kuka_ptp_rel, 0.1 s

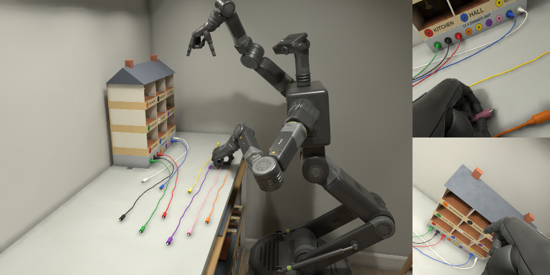R joints 137 -17 -47 34 53 -113 43, 497 83 497, 0 0 -100, 100 0 0, 72, tips 15 -12 123, 15 106 124, 6 44 74, -10 40 66, -21 39 60. L joints 44 56 -53 140 33 -76 78, 389 139 -4, -1 -31 -95, -100 0 1, 0, tips 18 -36 105, 19 -56 107, 6 -44 70, -10 -40 62, -21 -40 56. Torso joints 199. Base. Camera 156 1629 602, 19 -94 -30, -98 -20 -1

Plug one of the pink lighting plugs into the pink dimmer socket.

L: PTP_REL {A1 1.98, A2 -0.38, A3 1.15, A4 0.76, A5 2.50, A6 -2.28, A7 0.29}
L: SET_thumb({thumb_x -0.5, thumb_y 3.3, thumb_z 2.6})
L: SET_index({index_x -0.5, index_y -2.6, index_z 2.7})
L: SET_ring({ring_x 0.1, ring_y 0.1, ring_z -1.5})
L: SET_little({little_x -0.6, little_y 0.0, little_z -1.2})
